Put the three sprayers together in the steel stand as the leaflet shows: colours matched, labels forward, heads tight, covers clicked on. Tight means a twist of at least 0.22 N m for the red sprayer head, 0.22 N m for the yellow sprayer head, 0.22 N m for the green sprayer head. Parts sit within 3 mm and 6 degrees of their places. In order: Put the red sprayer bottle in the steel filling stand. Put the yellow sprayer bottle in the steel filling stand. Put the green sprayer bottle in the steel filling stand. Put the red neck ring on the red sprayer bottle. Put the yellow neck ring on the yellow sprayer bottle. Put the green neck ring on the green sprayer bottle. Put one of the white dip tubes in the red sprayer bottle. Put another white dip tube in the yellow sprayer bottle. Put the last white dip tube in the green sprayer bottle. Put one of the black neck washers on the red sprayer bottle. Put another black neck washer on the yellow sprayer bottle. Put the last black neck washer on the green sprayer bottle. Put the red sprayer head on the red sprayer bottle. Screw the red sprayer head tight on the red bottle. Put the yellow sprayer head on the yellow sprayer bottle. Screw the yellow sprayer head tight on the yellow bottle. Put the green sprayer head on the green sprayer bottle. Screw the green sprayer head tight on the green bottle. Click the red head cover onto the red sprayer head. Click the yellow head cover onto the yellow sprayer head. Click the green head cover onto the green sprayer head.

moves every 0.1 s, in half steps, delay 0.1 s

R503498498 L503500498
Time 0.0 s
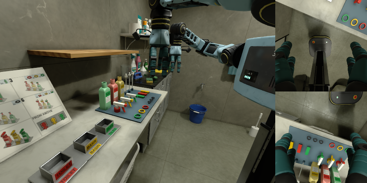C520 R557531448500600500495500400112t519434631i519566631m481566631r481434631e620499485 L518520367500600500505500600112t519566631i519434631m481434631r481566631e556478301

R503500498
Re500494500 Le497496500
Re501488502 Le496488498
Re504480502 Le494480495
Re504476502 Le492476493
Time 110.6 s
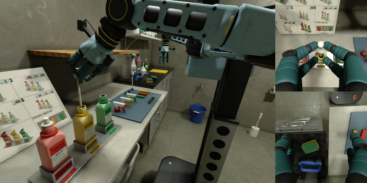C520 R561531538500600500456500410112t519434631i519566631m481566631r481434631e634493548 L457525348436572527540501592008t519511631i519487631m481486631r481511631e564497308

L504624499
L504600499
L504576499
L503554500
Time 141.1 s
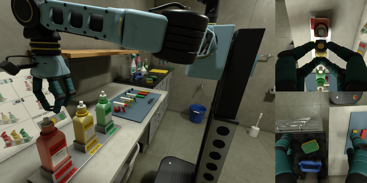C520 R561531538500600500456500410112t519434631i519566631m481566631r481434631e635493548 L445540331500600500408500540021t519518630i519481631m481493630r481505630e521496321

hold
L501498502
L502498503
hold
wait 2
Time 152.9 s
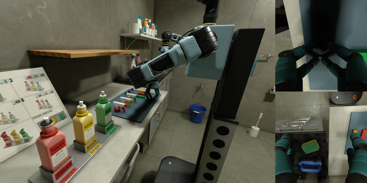C520 R561531539500600500456500410112t519434631i519566631m481566631r481434631e635493548 L530588463500600500408500540021t519519631i519481631m481490629r481506630e504533392

L467422448
L448424419
L434430400
L427436390
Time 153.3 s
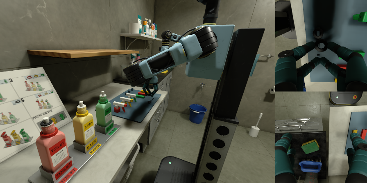C520 R561531539500600500456500410112t519434631i519566631m481566631r481434631e635493548 L524576456500600501408499540021t519519631i519481631m481492629r481504629e500528385

L426438388
L426440388
L426440388
L426440386
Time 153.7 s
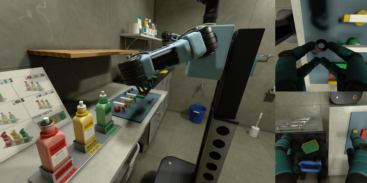C520 R561531539500600500456500410112t519434631i519566631m481566631r481434631e635493548 L512566438500600501408499540021t519519631i519481631m481492629r481504629e497521366

L425440387
L425440387
L425440387
L425438387
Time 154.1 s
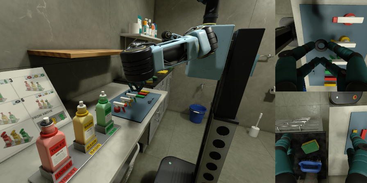C520 R561531539500600500456500410112t519434631i519566631m481566631r481434631e635493548 L500557420500600501408500540021t519519631i519481631m481492629r481504629e501512346

L425438387
L425440387
L426440386
L426446386
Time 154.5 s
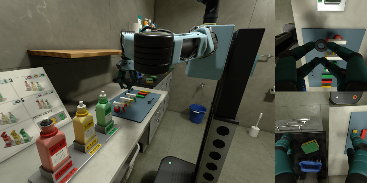C520 R561531539500600500456500410112t519434631i519566631m481566631r481434631e635493548 L487547402500600500408500540021t519519631i519481631m481492629r481504629e509504331

L424456382
L421470382
L420484380
L419494379
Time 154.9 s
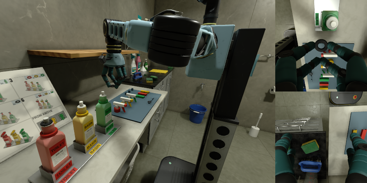C520 R561531538500600500456500410112t519434631i519566631m481566631r481434631e635493548 L475540384500600501408500540021t519519631i519481631m481492629r481504629e518497322

L419502379
L425504387
L436504403
L455502429
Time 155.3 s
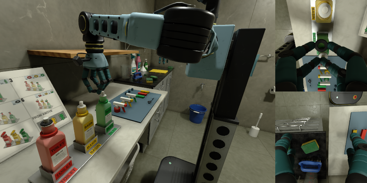C520 R561531538500600500456500410112t519434631i519566631m481566631r481434631e635493548 L462540365501600501408500540021t519519631i519481631m481492629r481504629e522495319

L475502459
hold
L499500496
hold
